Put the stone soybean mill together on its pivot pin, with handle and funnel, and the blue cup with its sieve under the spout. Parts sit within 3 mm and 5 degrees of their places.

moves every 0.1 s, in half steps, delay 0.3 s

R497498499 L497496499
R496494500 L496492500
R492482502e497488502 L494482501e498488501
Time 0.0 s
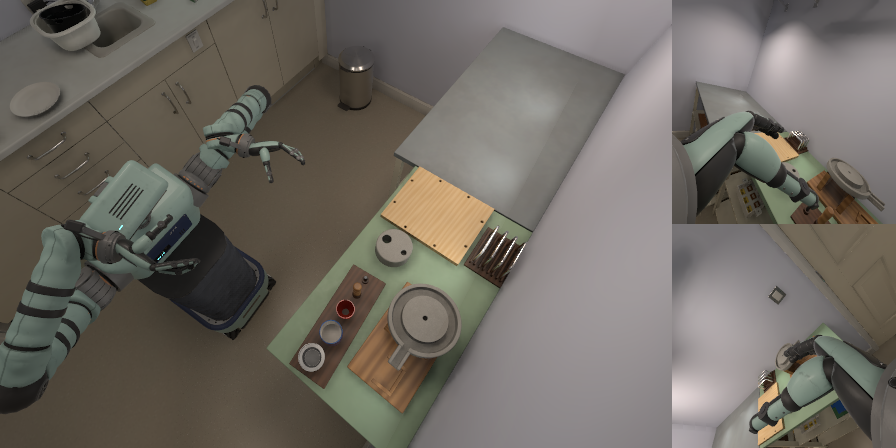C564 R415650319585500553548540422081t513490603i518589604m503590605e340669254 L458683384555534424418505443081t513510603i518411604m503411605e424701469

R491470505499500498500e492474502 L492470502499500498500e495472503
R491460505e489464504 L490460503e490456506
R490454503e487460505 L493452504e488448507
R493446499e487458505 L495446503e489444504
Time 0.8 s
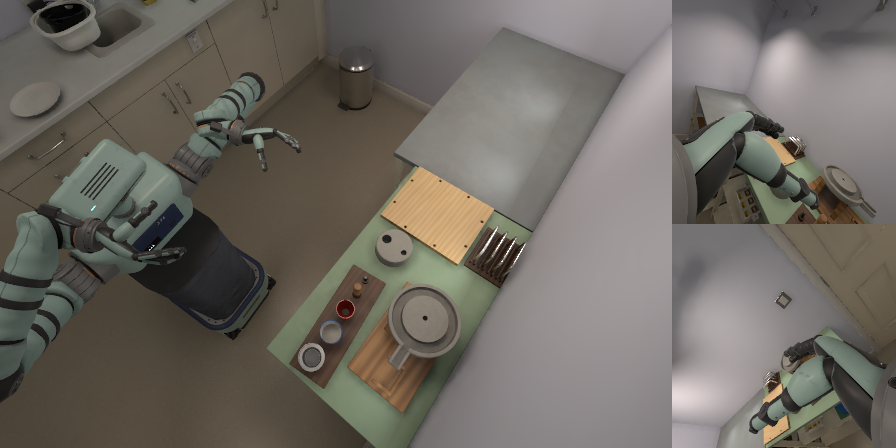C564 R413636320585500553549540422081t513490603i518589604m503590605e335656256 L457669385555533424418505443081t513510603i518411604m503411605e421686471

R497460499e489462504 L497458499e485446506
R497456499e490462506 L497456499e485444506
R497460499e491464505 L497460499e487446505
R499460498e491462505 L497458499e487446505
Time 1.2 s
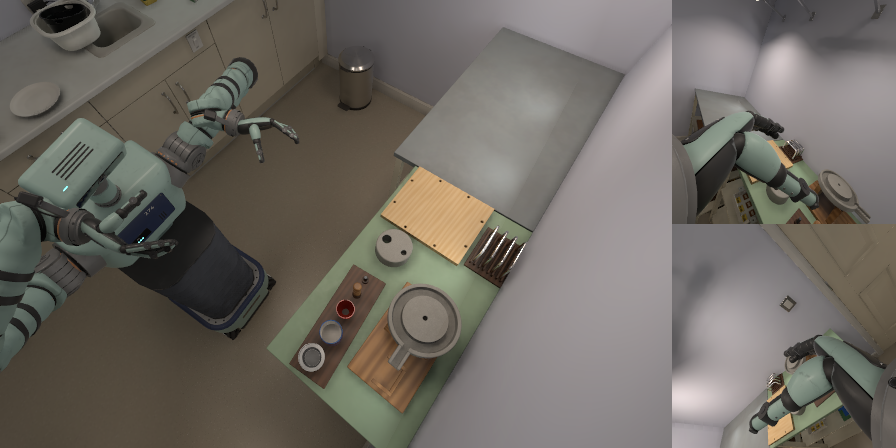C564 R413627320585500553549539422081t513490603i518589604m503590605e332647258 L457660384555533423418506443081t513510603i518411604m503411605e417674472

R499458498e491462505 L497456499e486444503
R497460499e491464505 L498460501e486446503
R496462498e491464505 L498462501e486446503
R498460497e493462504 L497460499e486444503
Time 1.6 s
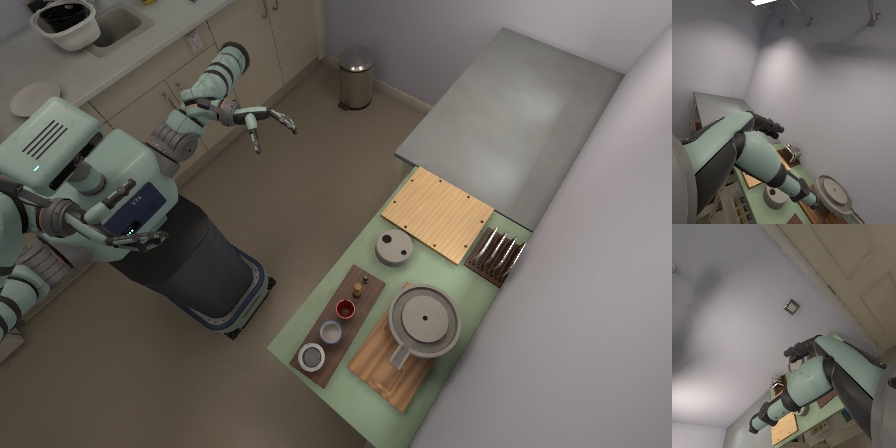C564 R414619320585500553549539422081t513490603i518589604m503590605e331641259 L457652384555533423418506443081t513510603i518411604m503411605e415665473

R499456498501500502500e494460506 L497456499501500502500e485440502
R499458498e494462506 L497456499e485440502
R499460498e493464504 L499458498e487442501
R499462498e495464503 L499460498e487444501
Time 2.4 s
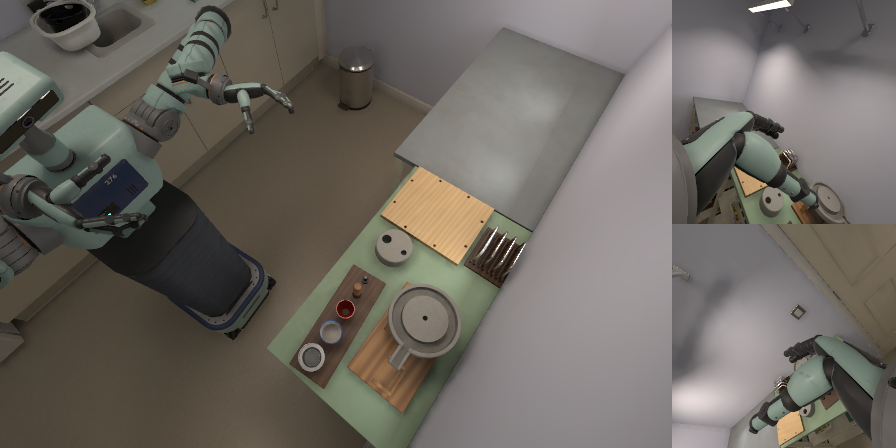C564 R414602319585501553549540422081t513490603i518589604m503590605e327624261 L458635384555534424418505443081t513510603i518411604m503411605e409641475

L500496500501500502500
hold
L497494499
hold
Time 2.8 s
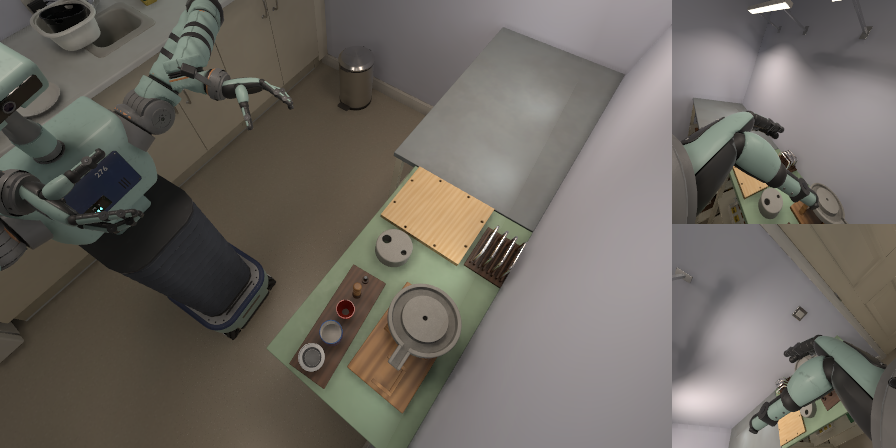C564 R415600319585501553549540422081t513490603i518589604m503590605e327619261 L458633384555534424418505443081t513510603i518411604m503411605e407632475

hold
R494496501 B503504498
B509510495
R504498502501500502500 B516517491
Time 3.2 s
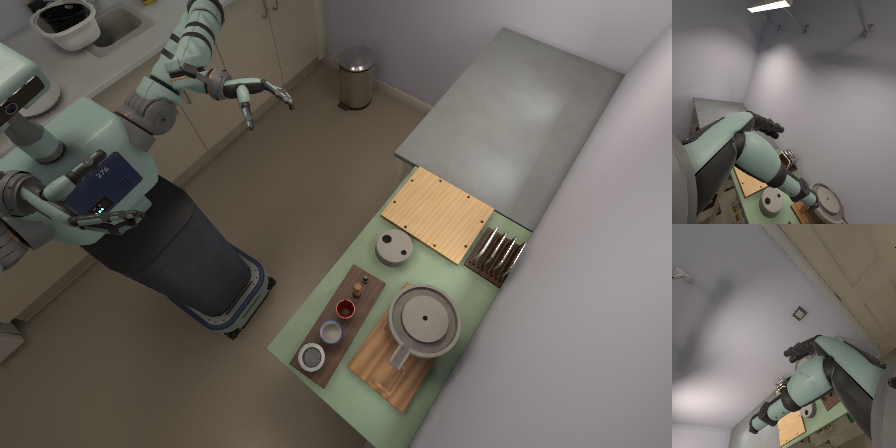C564 R415600319585501553549540422081t513490603i518589604m503590605e327619261 L458633384555534424418505443081t513510603i518411604m503411605e407632475

B523524487
B529530484
L512502505500500500500 B533536482
B538540479
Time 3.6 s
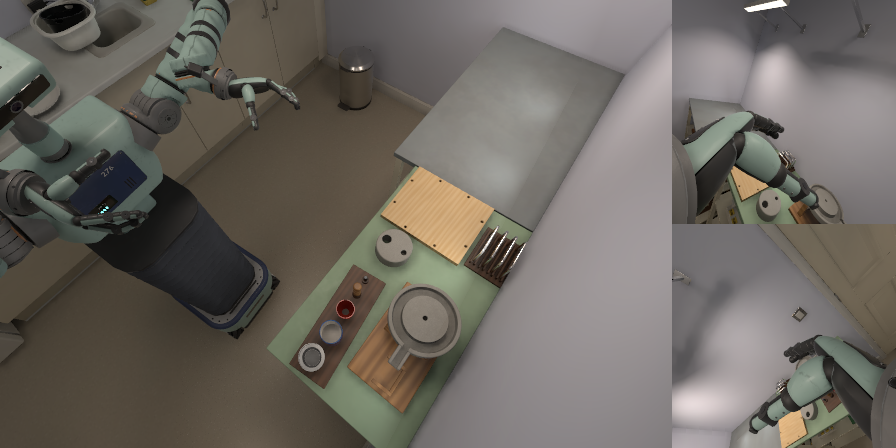C564 R419599318586500551547540421081t513490603i518589604m503590605e330619262 L464632382554534423417505445081t513510603i518411604m503411605e413632475

B542543477
B544547476
B546548475
B547548474
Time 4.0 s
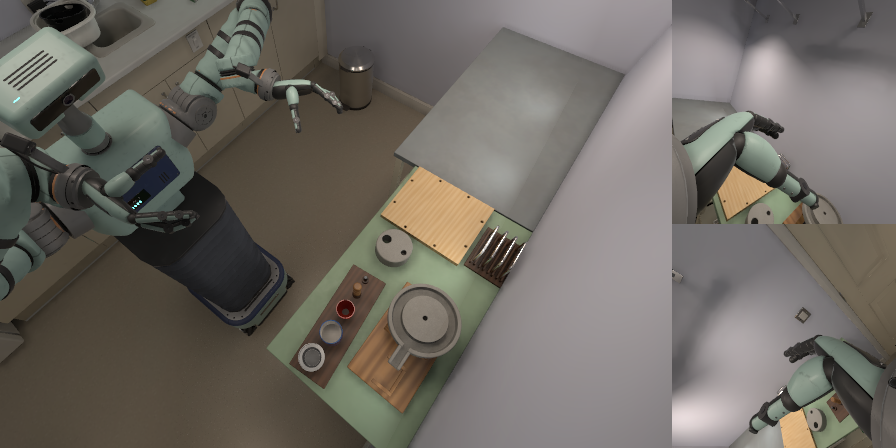C564 R442600318589501545541540418081t513490603i518589604m503590605e349619268 L491632379548534419413505451081t513510603i518411604m503411605e448633475

B546549475
L496496498 B545548475
B542544477
B539540479
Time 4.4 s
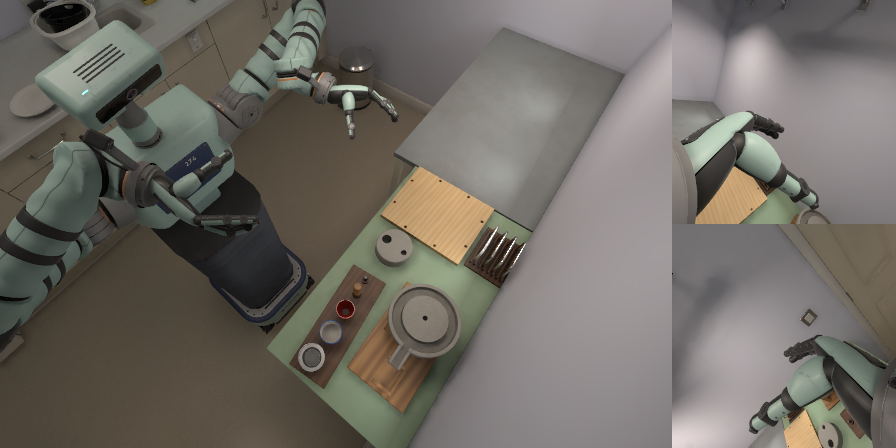C564 R467600316592501538535540415081t513490603i518589604m503590605e370619273 L520633373542534416410505457081t513510603i518411604m503411605e484633471

B535536481
B529531483
B523526487
B517519491
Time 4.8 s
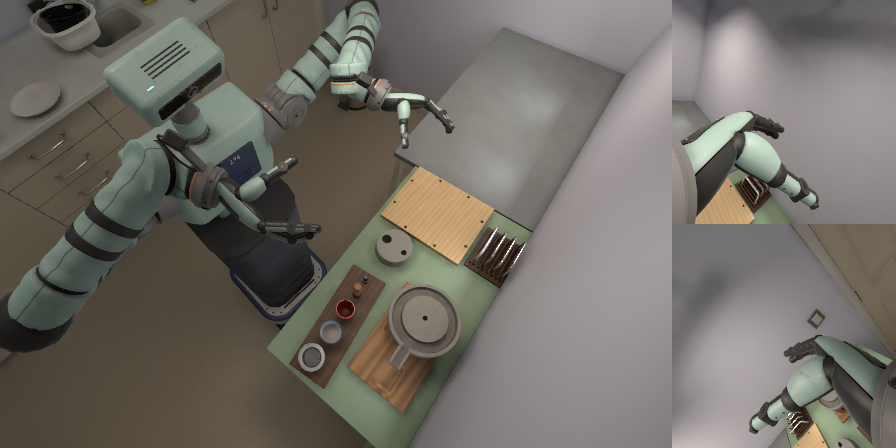C564 R487600312595501532529540413081t513490603i518589604m503590605e386619276 L544633365536534413407505464081t513510603i518411604m503411605e514632466

B511512494
hold
hold
hold
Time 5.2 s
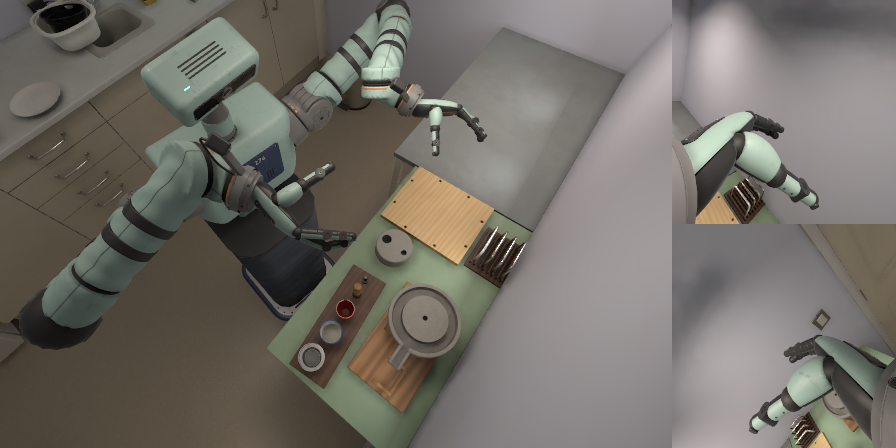C564 R497600310596501529526540412081t513490603i518589604m503590605e395619277 L556633361533534412406505466081t513510603i518411604m503411605e529632463

hold
hold
hold
Lm500501500
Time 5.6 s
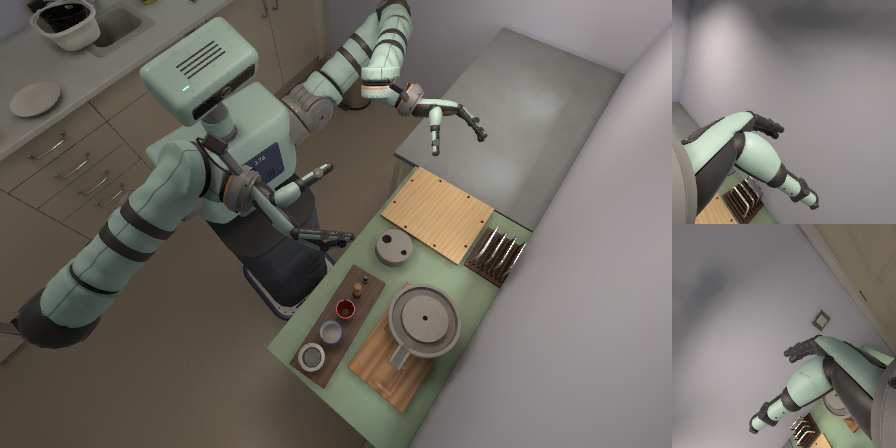C564 R495599310596500529526540412081t513490603i518589604m503590605e395619277 L554632361533534412406506467081t513510603i518411604m503411605e529632463

Li498500500m500513500
Li497500500m500540488
R491496500 Li496500500m501546471
Li497500500m502534461
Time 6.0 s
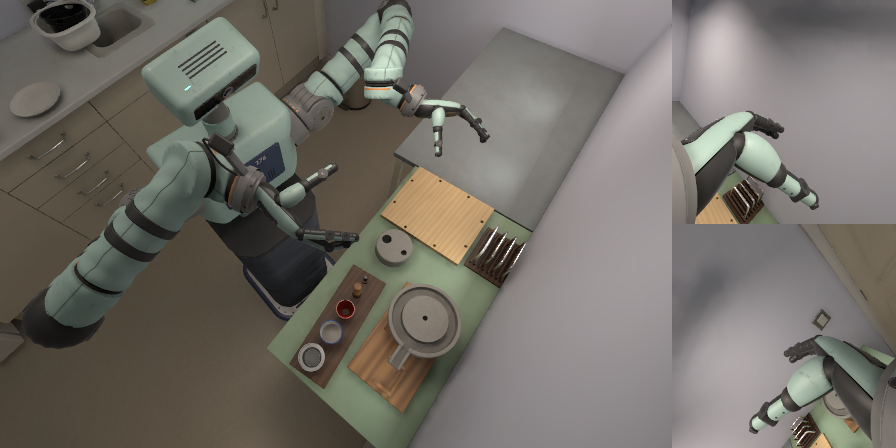C564 R497600310596501529526540412081t513490603i518589604m503590605e396619277 L555633361533534412406505466081t513510603i518411604m503412605e529632463

Lm502514470
Lm501504485
hold
hold
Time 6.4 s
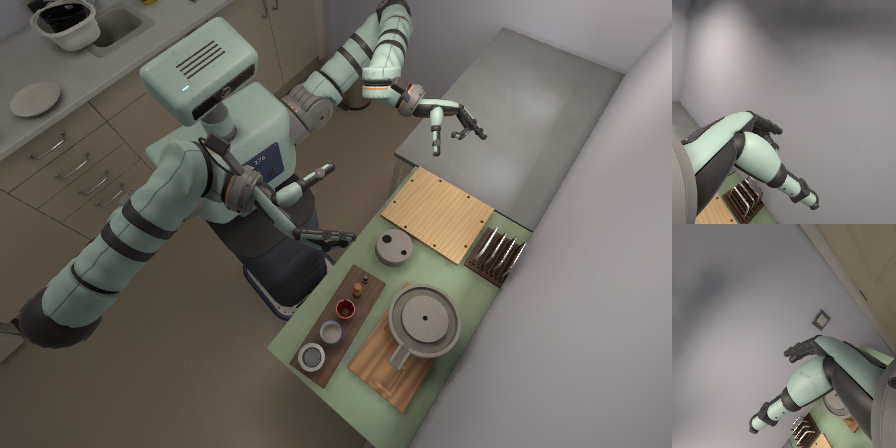C564 R496600310596501529526540412081t513490603i518589604m503590605e395619277 L555632361533534412406505466061t513510603i513411604m505462568e529632463

R492510493509496504500t500505501i500495501m500494500 L496504500496500509500t500495501i500505501
R487528485520492507500t500511501i500489501m500489500 L497514499491498524500t500489501i500510501
R480544477534488511500t500511501i500487501m500488500 L499524498487496537500t500487501i500512501
R475558473545484514500t500512500i500489500m500488500 L498532497482496549500t500488500i500513500
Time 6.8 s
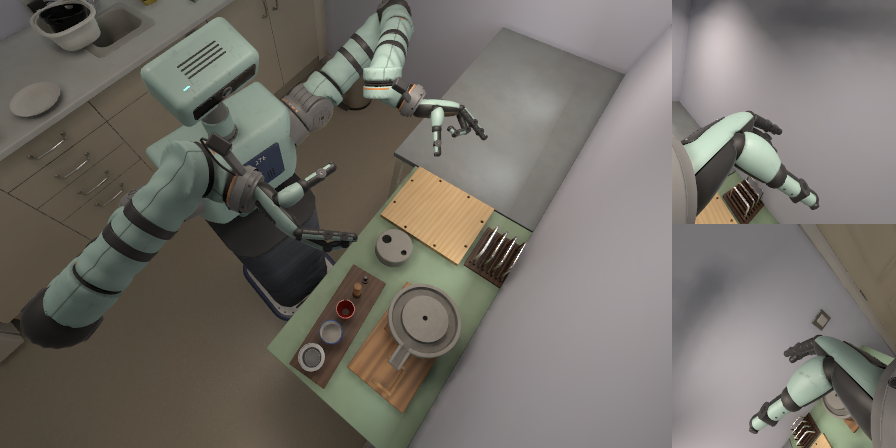C564 R496601309595501530527543414081t513491604i518587605m503588605e395620276 L555633361532534412406502466059t513509604i513413604m505463563e529633463

R474570471555482515500t500503500i500501500m500499500 L495538496479492560500t500489500i500513500
R473574472562482515500t500511500i500494500m500496500 L494544497478490566500t500488500i500512500
R474572478566484515500t500502500i500499500 L494544497477488568500t500496500i500504500
R477570483568486514500t500504500i500497500m500495500 L492544498477486568500t500490499i500509499m500500499
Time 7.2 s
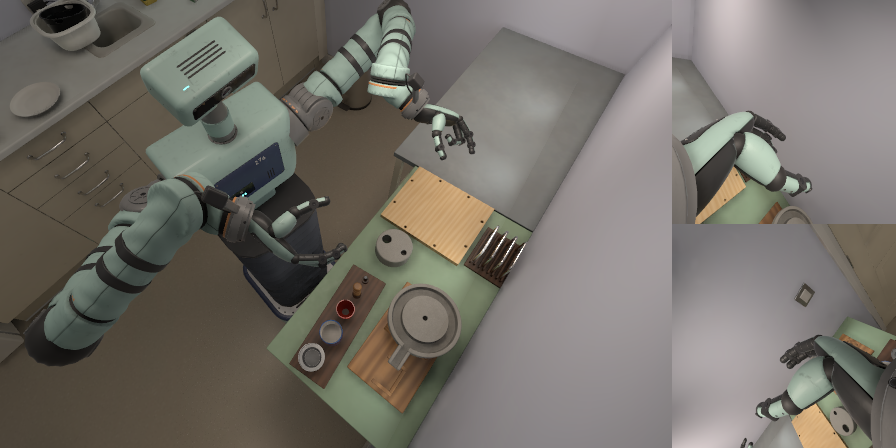C564 R492612305592499539529566431058t513504605i518574606m503575605e391628272 L555640360525532409411470465038t513495605i513427605m505463563e529634463

R481566488570488513500t500503500i500499500m500499500 L489544497479484567500t500501500i500502500
R485562490570490513500t501520497i500488499m500494499 L487544498481484568500t500497500i500503500
R487560494569494512500t500500499i500500499m500498500 L487542498481482568500t500495500i500505500
R488558495569496512500t500495500i500501500 L486540496483480567500t501478495i502520494m500500498
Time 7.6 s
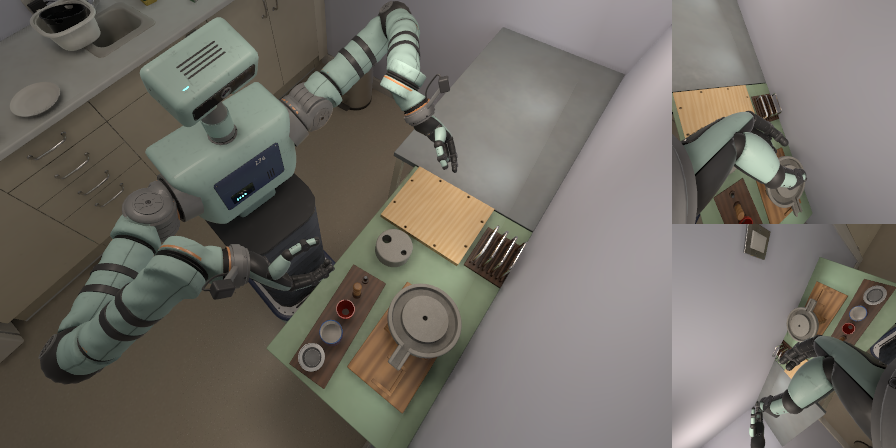C564 R487627300588487546526593476051t513508605i518572606m503572605e384646266 L553650359519527405443425468022t513485604i513438605m505463562e530636464

R491554496570498511500 L485542495484480569500t500498500i499500500m500500501
R492552498569498509500 L484540496484478569500m500500501
R493550499568500510500 L485540497485476566500
R496548500568502510500 L485540497486474565500i500496501
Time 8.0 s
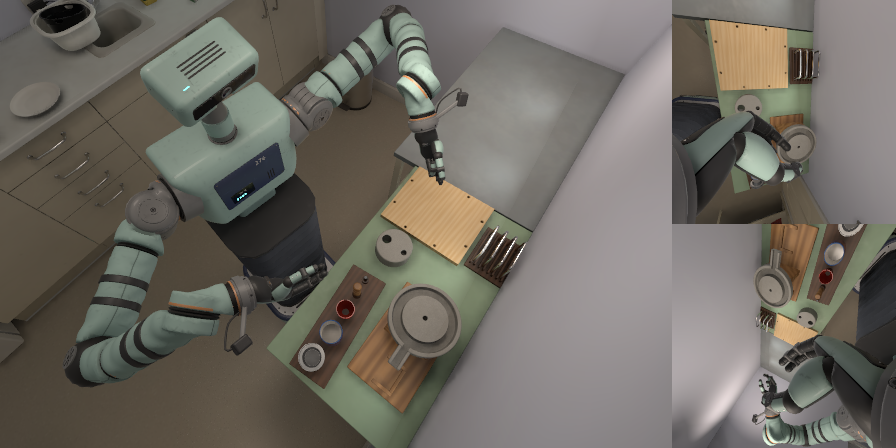C564 R484642298589470536517592535047t513511604i518570606m503570605e379668265 L551661358520523405501403477004t513473603i514450603m505463561e531639464

R497548502569504509500 L485540497487474567500
R496548500569504509500 L482538496487472567500e500508504
R496548500568506510500 L482538496489470566500e502512503
R497546502568506510500 L483538498488470564500e501520506
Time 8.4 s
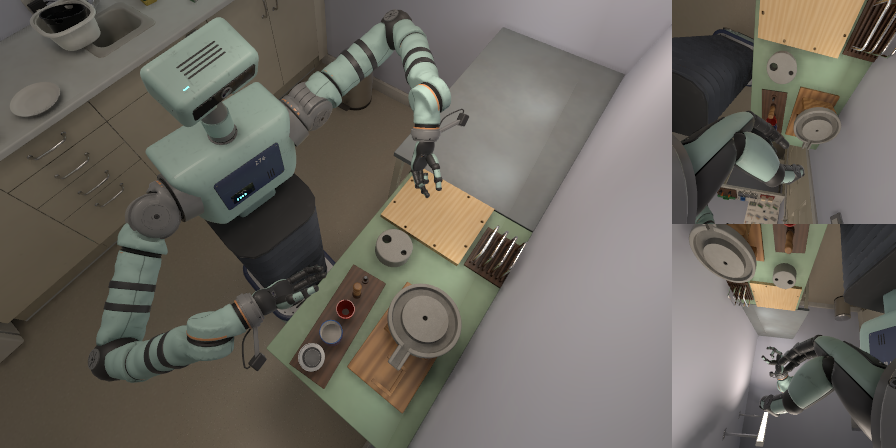C564 R484652297591463519512568573048t513509604i518570606m503570605e377682267 L548670357527524407547412491018t513482604i513440605m505463562e532642465

R498546501569508509500 L484536500488470564500e502526508
R498546501568510507500 L486536499490468563500e503532510
R499548503567510508500 L485538497490468563500
R501550502567512508500 L485542497488468564500
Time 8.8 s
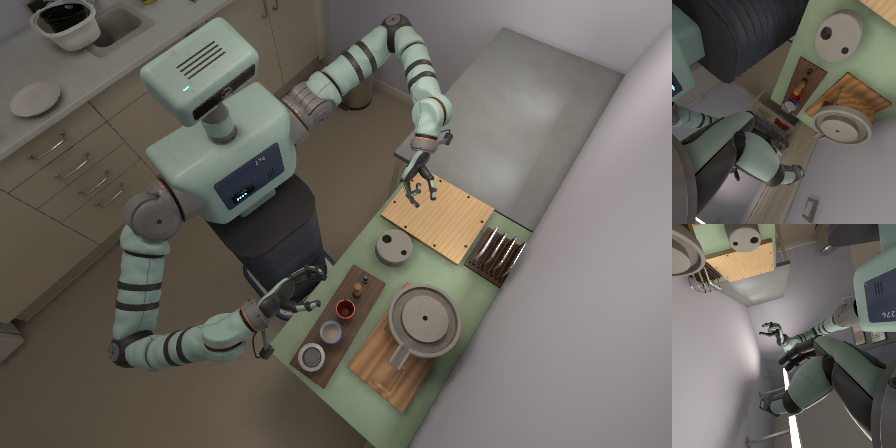C564 R484664296594468492514516598048t513509604i518570606m503570605e373702276 L545680356535533412586452516018t513482604i513440606m505463562e532647467

R501554502567516505500 L485540495488468564500
R502558503566518504500 L484544493488468564500
R502562503565522505500 L485548490487466562500
R499564503563526506500 L486552487485464562500
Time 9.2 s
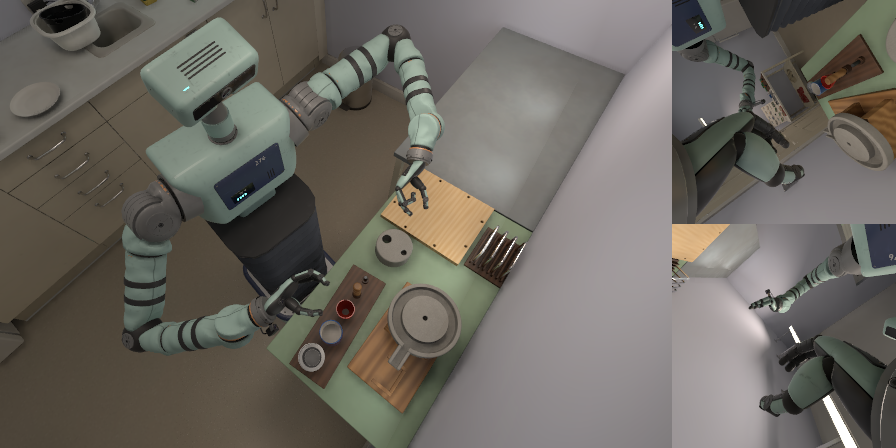C564 R484677295594483469524466591048t513509604i518570606m503570605e369715286 L543690354538544418591499541018t513482604i513440606m505463562e533657469

R498564501564526507500 L483556482484462560500
R498562501565522509500 L482562480485460559500
R498558501566518511500 L480566477486458556500
R497556499568516514500 L479566475488456555500
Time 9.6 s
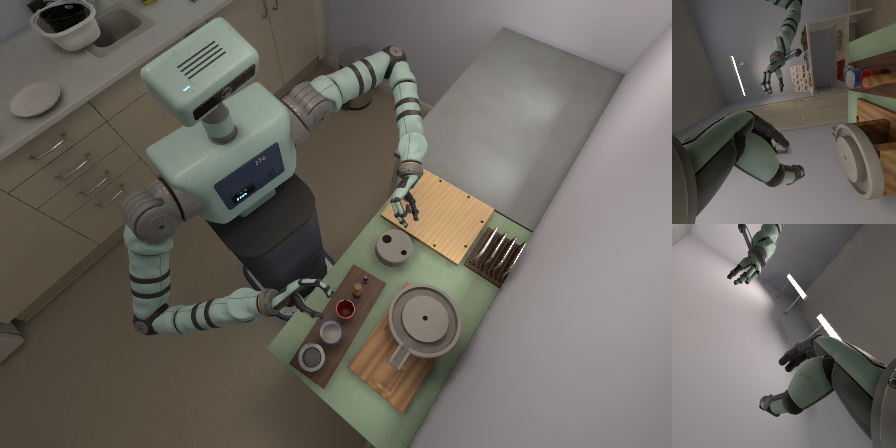C564 R485692295587508451540429558048t513509604i518570606m503570605e367724297 L540702351536553423566544561018t513482604i513440606m505463562e532676470

R499552498566514515500 L479562475491458558500
R499552498566512515500e511510512 L479556475495460560500
R499550498567510517500e513506506 L476552479498460561500
R497548499566510520500 L475550480501462562500
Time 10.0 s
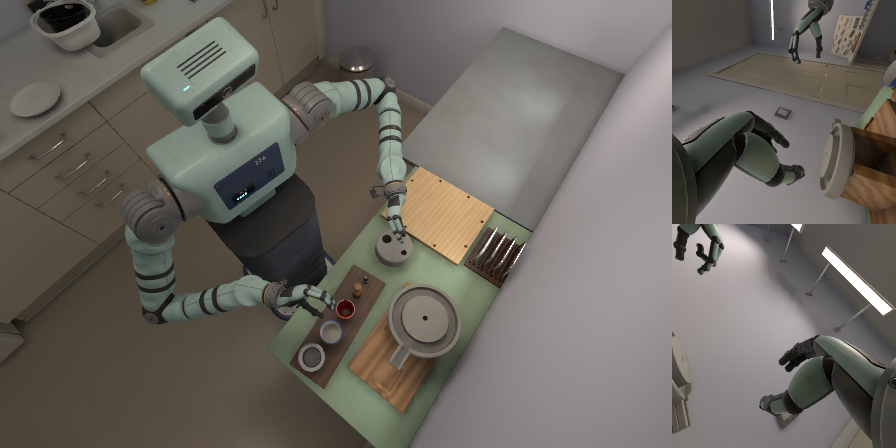C564 R485706295578542453552415511048t513509604i518570606m503570605e368729304 L536718346534562429518570570018t513482604i513440606m505463562e526700466

R494546501566512522500 L471554482503462563500
R490544503564512523500 L469556486506462563500e448568461
R487542505565512525500 L466558489510464561500
R483538507563512526500e523506503 L466558492513464559500
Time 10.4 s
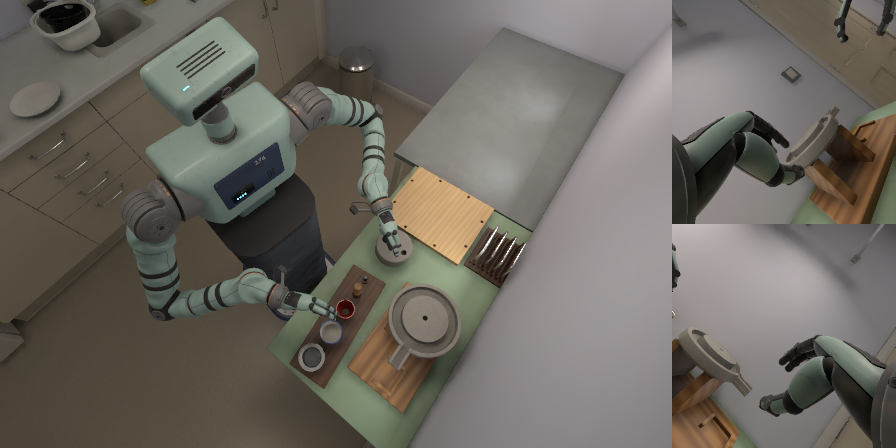C564 R484719295567571476562430466048t513509604i518570606m503570605e372731306 L530731341520575438463565567018t513482604i513440606m505463562e515719458

R483536510559510526500e521504500 L465558495514466557500
R481532511552510526500e519502501 L468554495516468553500
R483524510542508522500 L470546496516474544500
R484520509534506520500 L474540499513480534500
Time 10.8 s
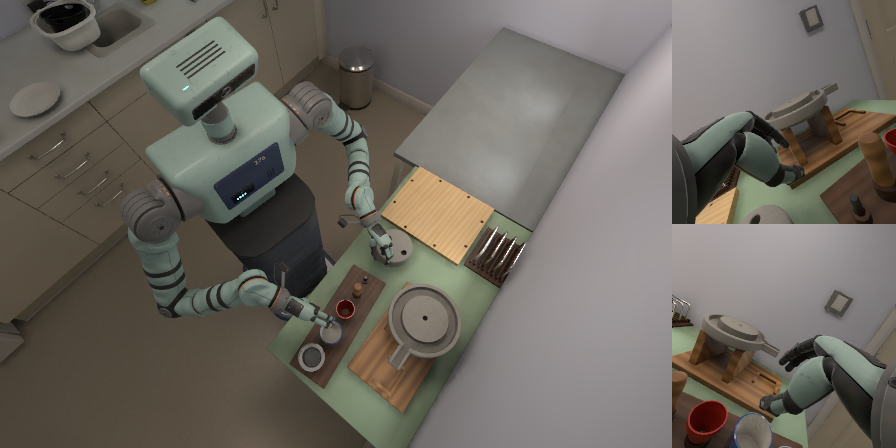C564 R481728297553585505568462437048t513509604i518570606m503570605e375732307 L523743340501584446427537557018t513482604i513440606m505463562e506729451

R488514507525504516500 L480528502509484525500
R491506505515504510500 L487518501507490517500
R493502504507502505500 L493508499505496509500
R497498502
